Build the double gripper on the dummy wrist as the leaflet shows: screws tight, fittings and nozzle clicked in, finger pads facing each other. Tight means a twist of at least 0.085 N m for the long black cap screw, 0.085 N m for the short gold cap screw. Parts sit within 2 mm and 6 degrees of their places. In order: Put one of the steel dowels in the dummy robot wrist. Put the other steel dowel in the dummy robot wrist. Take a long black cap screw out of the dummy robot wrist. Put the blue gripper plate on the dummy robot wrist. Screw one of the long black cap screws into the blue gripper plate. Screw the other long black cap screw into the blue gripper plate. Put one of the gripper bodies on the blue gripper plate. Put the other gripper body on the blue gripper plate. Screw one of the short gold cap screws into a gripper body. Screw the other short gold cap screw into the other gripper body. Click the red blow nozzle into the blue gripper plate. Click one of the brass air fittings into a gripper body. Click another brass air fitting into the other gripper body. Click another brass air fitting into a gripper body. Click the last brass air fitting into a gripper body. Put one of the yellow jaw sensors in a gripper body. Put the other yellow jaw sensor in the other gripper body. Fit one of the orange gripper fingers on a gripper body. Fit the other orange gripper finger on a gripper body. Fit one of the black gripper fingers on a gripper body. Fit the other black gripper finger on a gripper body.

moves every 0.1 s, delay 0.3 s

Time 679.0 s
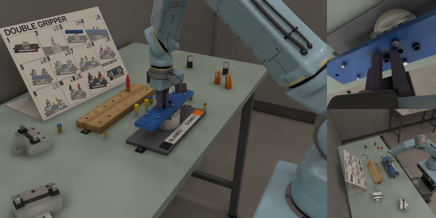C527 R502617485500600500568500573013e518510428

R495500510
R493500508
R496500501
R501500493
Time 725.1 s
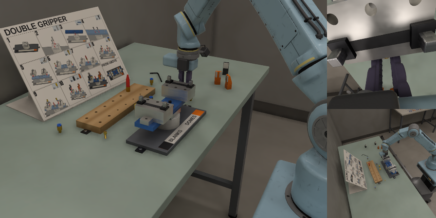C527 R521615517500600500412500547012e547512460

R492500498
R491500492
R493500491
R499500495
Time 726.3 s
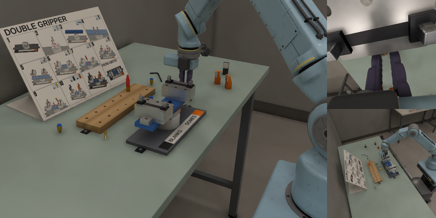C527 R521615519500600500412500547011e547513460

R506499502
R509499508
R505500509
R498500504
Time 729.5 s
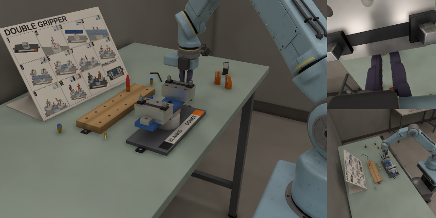C527 R521614519500600500412500547011e547513460

hold
hold
R502501499
R504500499
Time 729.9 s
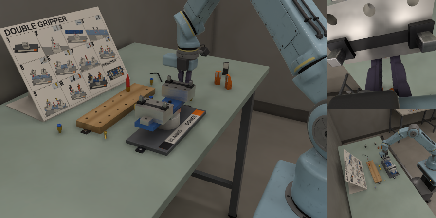C527 R521614518500600500412500547011e547512460

R504500503
R504500507
R499500504
R492500498
R491500492
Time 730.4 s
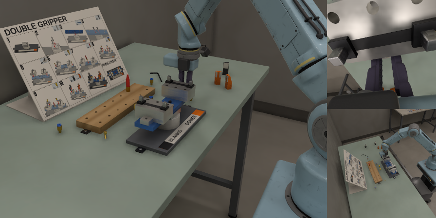C527 R522614518500600500412500547012e548513460

R493500490
R499500495
R506500502
R509500508
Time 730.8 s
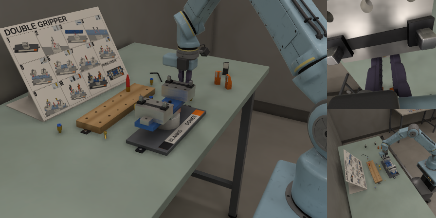C527 R521615517501600500412500547011e546512459

R505500510
R498500504
R492500497
R491500492
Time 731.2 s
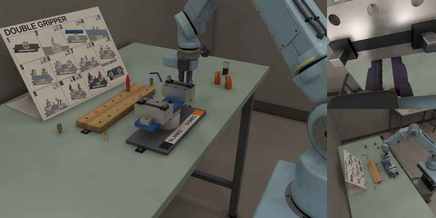C527 R522614518500600500412500547013e547512460

R493500490
R499500494
R506500501
R508500508
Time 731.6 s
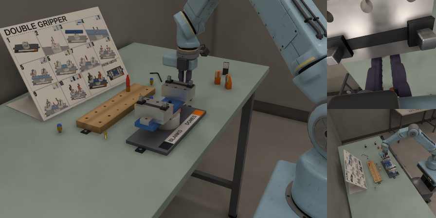C527 R521615518500600500412500547011e547512459

R505500510
R498500504
R493500498e493501497
R494500495
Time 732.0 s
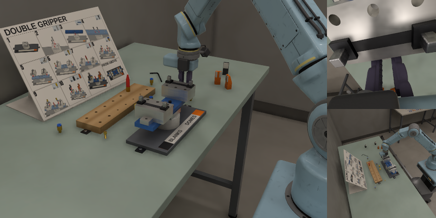C527 R522615518500600500412500547012e548513461

R498499496
R500496497
R500493498500496501500
R497495500500475500500
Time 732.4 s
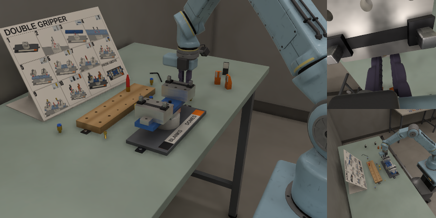C527 R521615518501600500412500547011e546513460

R495499502500457500488
R497501502500468500500
R499501500
R499502499e504502503
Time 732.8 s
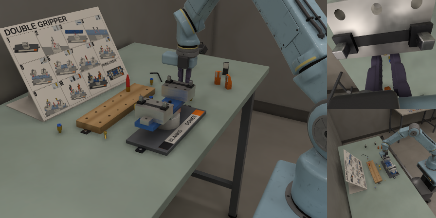C527 R520613517500600500403500523011e550512461

R500504500e505503505
R501507501500505500500
R500510500500511500500
R500513500499518500500
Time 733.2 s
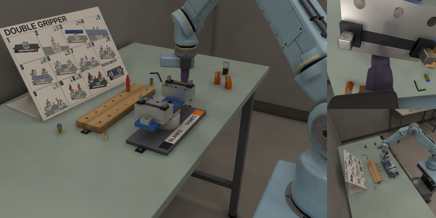C527 R519613518500600500400500504000e551512462

R500516500499524500500
R500518500499527500500
R500519500499527499500
R500519500499528499500
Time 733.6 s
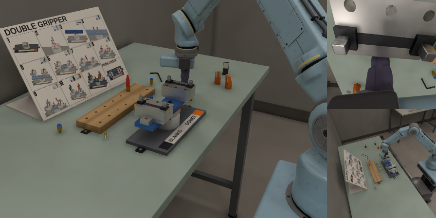C527 R520613518500600500403500523000e550513462

R500519499500527500500
R500519499500527500500
R500517499499526499500
R499509499498517499500
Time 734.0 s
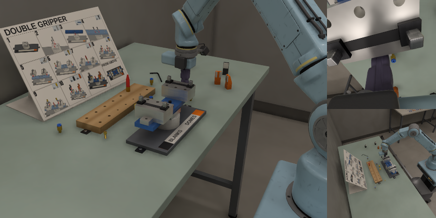C527 R520613518500600501420499560000e547513460

R499500498499506499514
R501497496500501500508
R503496495
hold
